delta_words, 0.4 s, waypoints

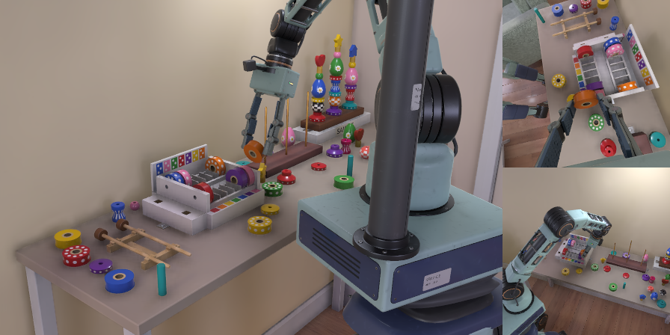R 21 442 1298, -24 93 -29, -77 0 63, 51. Base. Camera 591, 0 36 93, 100 -1 0

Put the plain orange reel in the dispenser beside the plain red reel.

R left 86 down 4 near 65 tipnear 15 tipleft 13 close 5 B500500500
